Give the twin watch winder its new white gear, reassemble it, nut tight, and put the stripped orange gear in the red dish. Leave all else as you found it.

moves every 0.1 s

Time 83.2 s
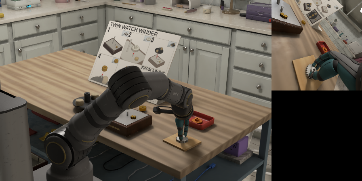C523 R540683589500600500534500594016t513525605i520554606m506552606e496605502

Rt500508498i499495499m500497498
Rt501513496i499492498m499496497
Rt500509498i500495499m499497499
R501499500t500507498m500496499
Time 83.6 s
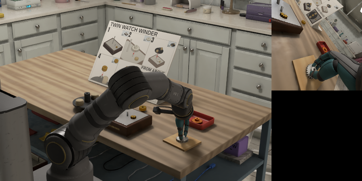C523 R540683589500600500534500594012t513528604i520551605m505552605e496605502

R501496500t500508498i499496499m500495498
R501491500t501510497i499495498m500494497
R500486500
R500484500t501511497i499495499
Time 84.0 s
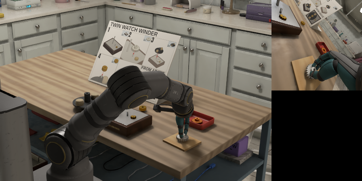C523 R540680589500600500534500594011t513528605i520551605m505551605e495605502

R500488500t501512496i499495499
hold
Ri499494498m500494498
hold
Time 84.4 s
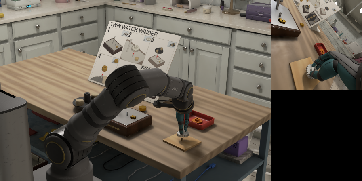C523 R540677589500600500534500594011t513528604i520551605m505552605e494604501

hold
R493492507505500496500
R484484513510499491500
R474476521516499485500
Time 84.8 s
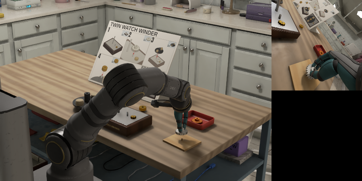C523 R539676591503600503534496594011t513528604i520551605m505552605e492602501

R468473525519499483500
R461476530518496484500
R456481532515493488500t501514496i498493498m499492497
R453488534510489493500t501514495
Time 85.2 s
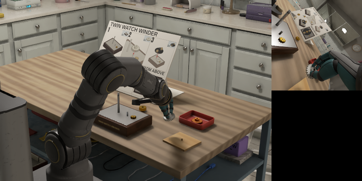C523 R528667600521595524529471591011t513528604i520551605m505552605e479594503

R451494534504487497500
R451497533498488502500i499493497
R452499531493493506500
R455500528486501511500
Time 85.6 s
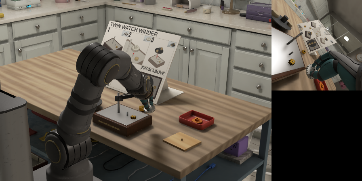C523 R509665613518594529515468594010t513528604i520550605m505551605e476592509

R459501524481508515500
R465501521480512515500
R471501517481512514500
R480504511487508509500
